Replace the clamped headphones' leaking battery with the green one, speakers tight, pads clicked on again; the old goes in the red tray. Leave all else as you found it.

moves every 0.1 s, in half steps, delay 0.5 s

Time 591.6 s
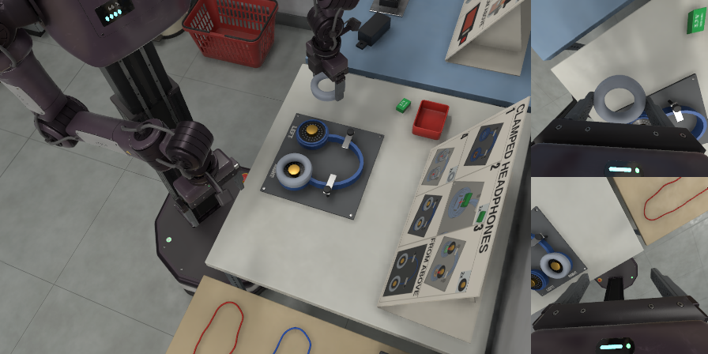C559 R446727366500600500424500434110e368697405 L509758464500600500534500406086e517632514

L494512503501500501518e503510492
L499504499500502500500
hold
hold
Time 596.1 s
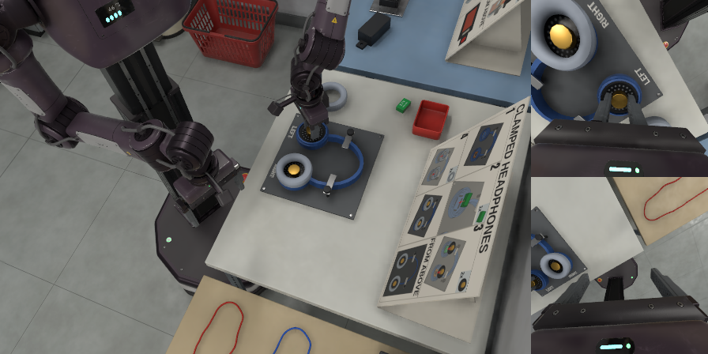C559 R446727366500600500424500434110e368697404 L495762433500600500445500583028e525646485

L496498501500394500500
L496498501500392500500e496508504
L496498501500392500500
L496498501500394500500
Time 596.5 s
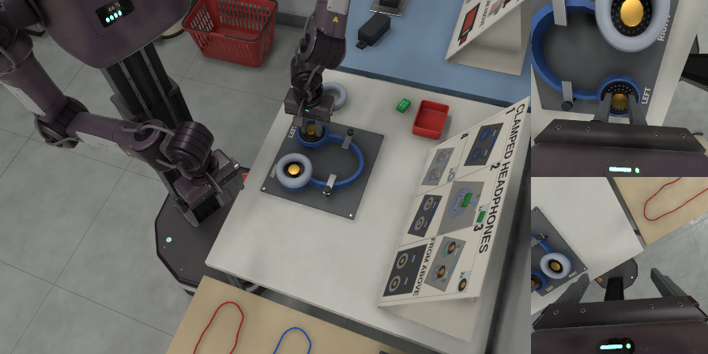C559 R446727366500600500424500434110e368697405 L495762433500600500401500515028e523649488

L496498501500394500500
L496498501500392500500
L494498500500392500500
L494498500500392500500
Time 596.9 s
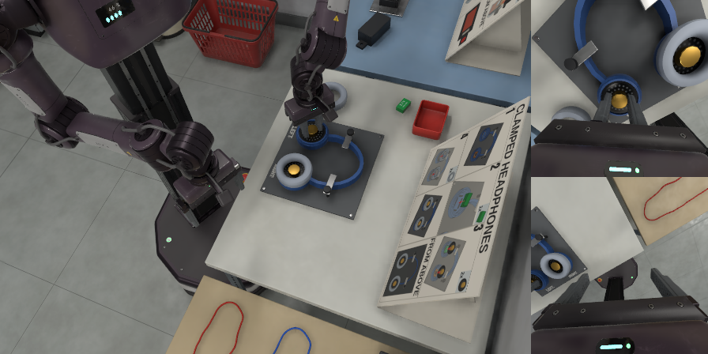C559 R446727366500600500424500434110e368697405 L496762433500600500429500430028e522651490

L494498500500394500500e494508506
L494498500500394500500
L494498500500392500500
L494498500500392500500
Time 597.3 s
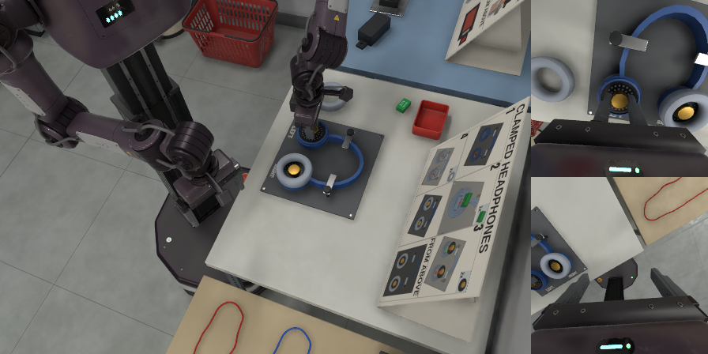C559 R446727366500600500424500434110e368697405 L496762433500600500493500400028e520653493

L494498500500392500500
L496498499499392499500e496506504
L496498499499394499500
L496498499499394499500
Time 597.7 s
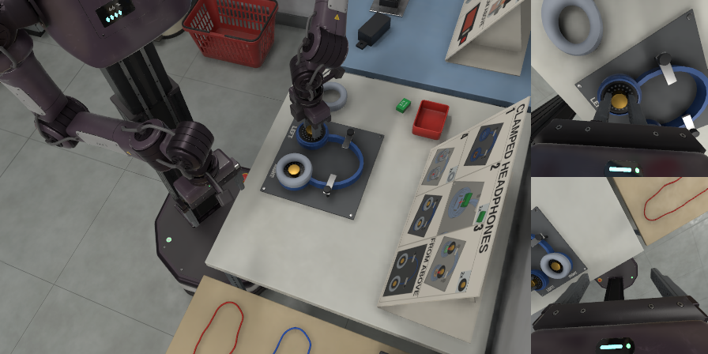C559 R446727366500600500424500434110e368697405 L496762433500600500568500427028e518655495

L496498499499392499500
L496498499499392499500
L496498499500392500500
L497498500500394500500
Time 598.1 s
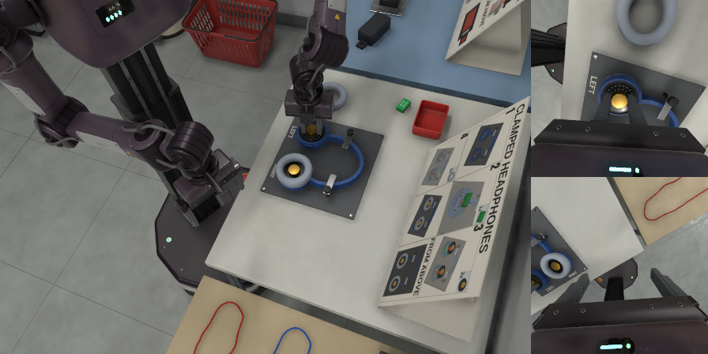C559 R446727366500600500424500434110e368697405 L495762433500600500600500501028e517657496

L497498500499394499500e493508504
L497498500500400500510
L497498500500438500500
L497498500500478500500
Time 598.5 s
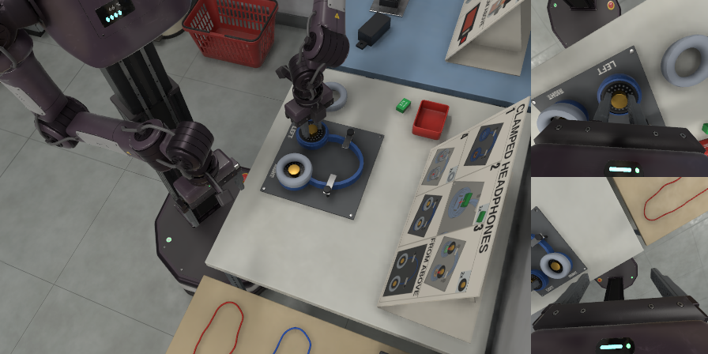C559 R446727366500600500424500434110e368697405 L495762433500600500567500574028e514660499

hold
hold
hold
hold
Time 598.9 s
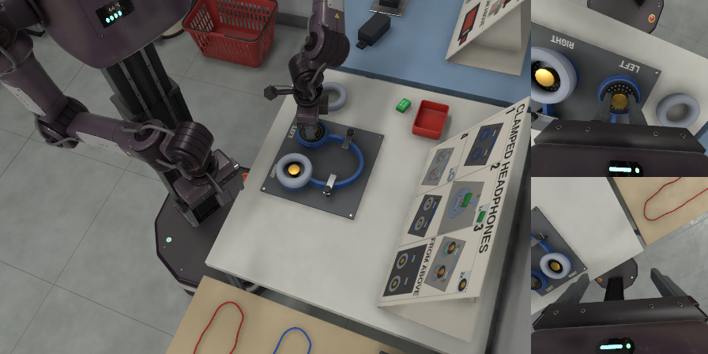C559 R446727366500600500424500434110e368697405 L495762433500600500506500600028e512662500

hold
L499500501499546499500
L499500501499592499500
L497498500500606500500
L496498499500606500500
L497498500501606499500
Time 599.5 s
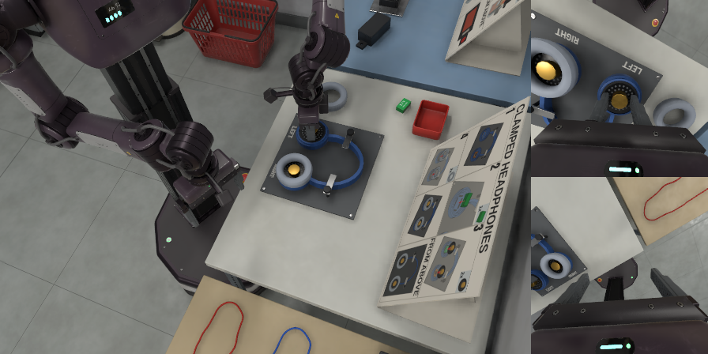C559 R446727366500600500424500434110e368697404 L495762433500600500505500600038e512662500

L497498500501606499500e514488486
L497498500500606500500
L497498500500606500500
L497498500500606500500
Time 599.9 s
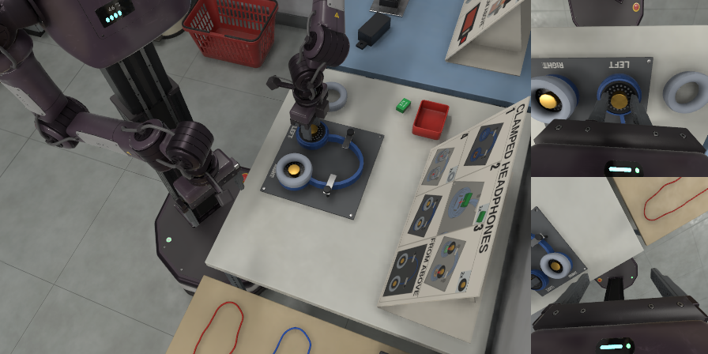C559 R446727366500600500424500434110e368697404 L495762433500600499564501577038e514660499

L499498501500606500500
L499498501500606500500
L497498500500606500500e510488487
L497498500499606499500
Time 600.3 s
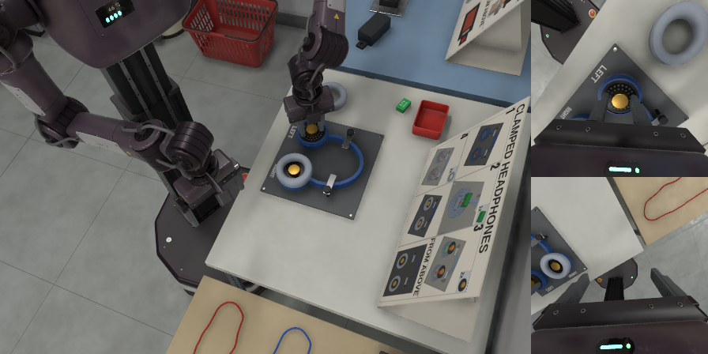C559 R446727366500600500424500434110e368697404 L495762433500600500600500495038e517657497

L499500499499606499500
L497500500501606499500
L497498500501606499500
L497498500500606500500
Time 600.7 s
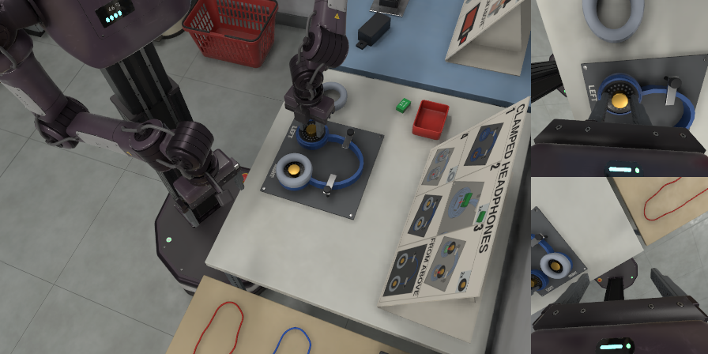C559 R446727366500600500424500434110e368697404 L495762433500600500573500431038e519655495

L497498500500598500500e510488487
L499498501500560500500
L497498500500520500500
hold
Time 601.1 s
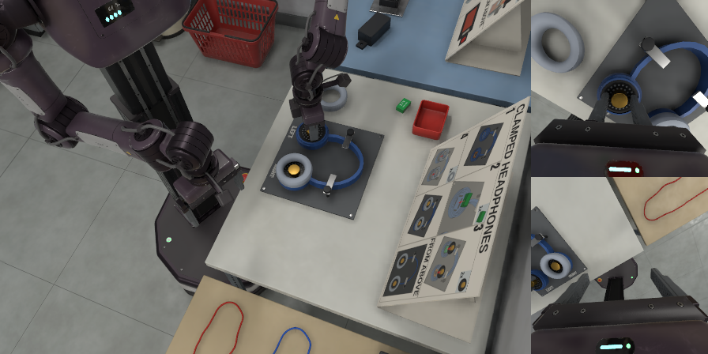C559 R446727366500600500424500434110e368697404 L495762433500600500500500400038e520653493

L497498500500500500462
hold
hold
hold
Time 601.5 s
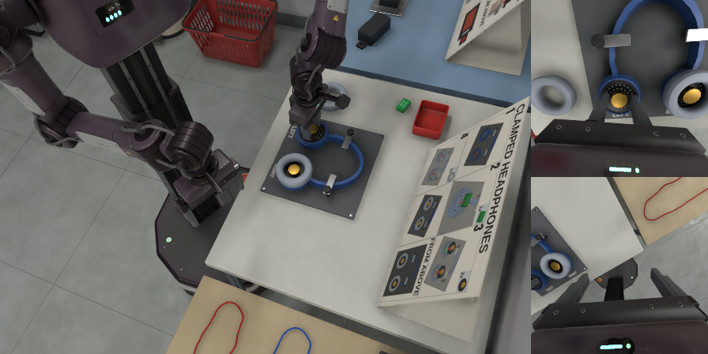C559 R446727366500600500424500434110e368697404 L495762433500600500445500416038e521651491

hold
hold
L497500500499492499500
L497498500499454499500
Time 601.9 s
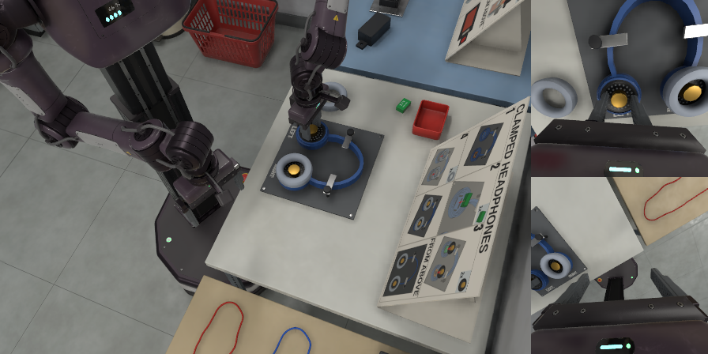C559 R446727366500600500424500434110e368697405 L495762433500600500445500417028e521651491

L497498500500414500500
L497498500500398500500
L497498500500394500500
L497498500500394500500
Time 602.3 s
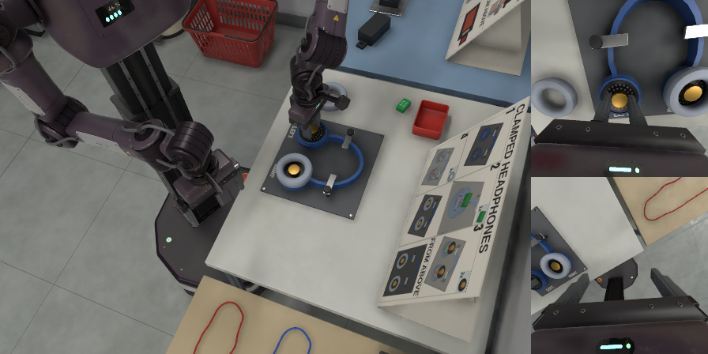C559 R446727366500600500424500434110e368697404 L495762433500600500447500415028e521652491

L497496500499394499500e496504507
L497496500499394499500
L497496500500394500500
L497496500500394500500
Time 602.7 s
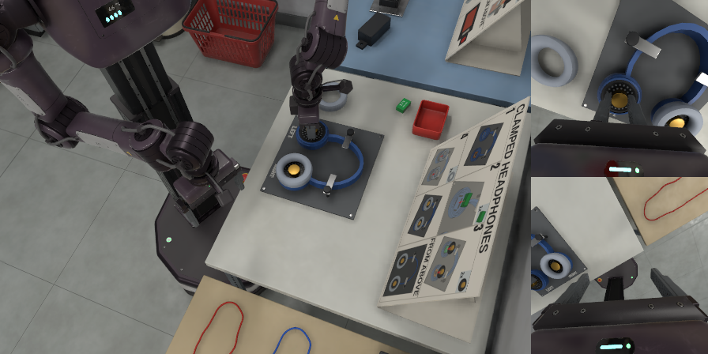C559 R446727366500600500424500434110e368697405 L495762433500600500517500401028e520654493

L496496501499394499500
L496494501499394499500
L496494501500394500500
L496494501500394500500e496506504
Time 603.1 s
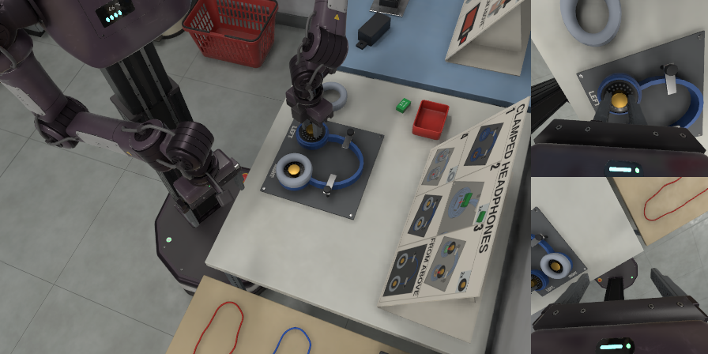C559 R446727366500600500424500434110e368697405 L495761433500600500583500444028e518656495

L496494501500394500500
L496494501500394500500
L496494501500394500500
L496492501500394500500
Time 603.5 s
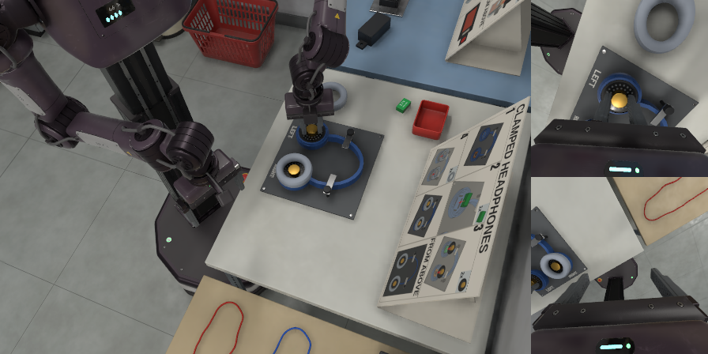C559 R446727366500600500424500434110e368697405 L495761433500600500595500533028e516658498

L496492501500402500500
L494492500500440500500
L496496501500478500500
hold
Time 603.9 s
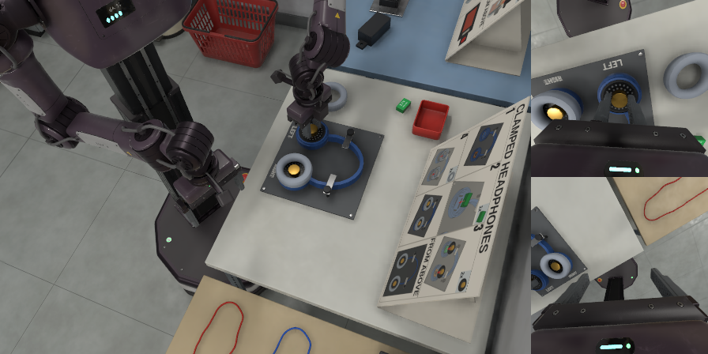C559 R446727366500600500424500434110e368697405 L496761433500600500550500586028e514660499

hold
L499484499500504500500
L501470493500508500500e511488491
L508474477500526500500
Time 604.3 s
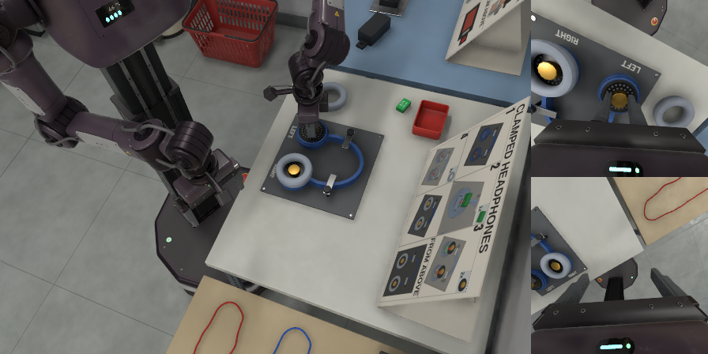C559 R446727366500600500424500434110e368697405 L495760433500600500505500600028e512661501

L514486460500548500500
L522494441501570499500
L529498428501584499500
L527504433500580500500
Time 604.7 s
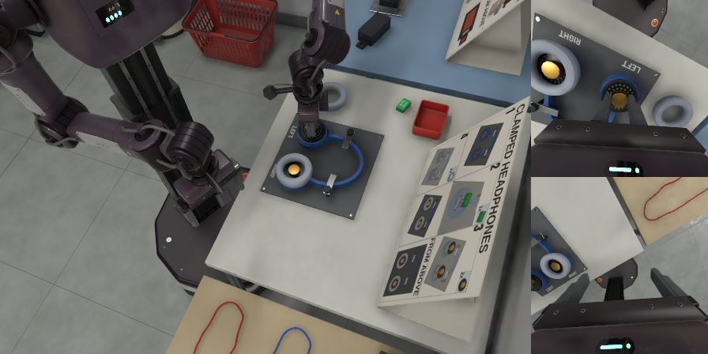C559 R446727366500600500424500434110e368697405 L496757432500600500507500600028e513660500

L521514448499568499500
L511532472499552499500
L504544490499534499500
L499538499500516500500
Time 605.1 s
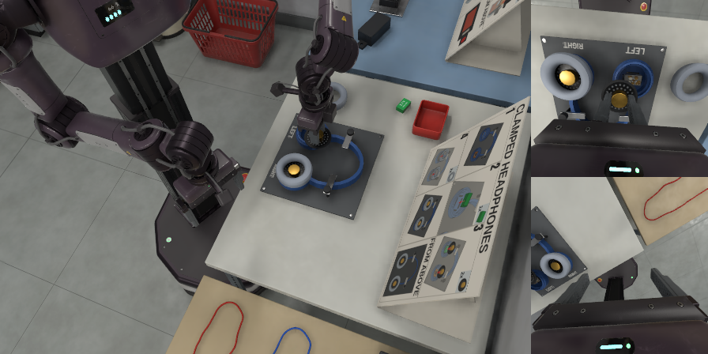C559 R446727366500600500424500434110e368697404 L501756420500600500554500584028e515663489

L497526500
L497518500
L497512500499500499512
hold
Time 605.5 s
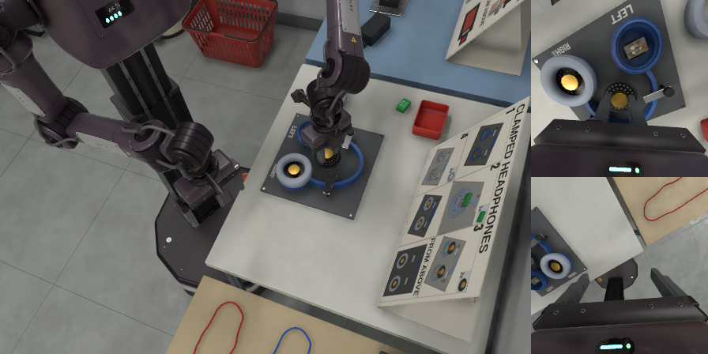C559 R446727366500600500424500434110e368697404 L504762412500600500583500555028e515666482

hold
hold
hold
hold
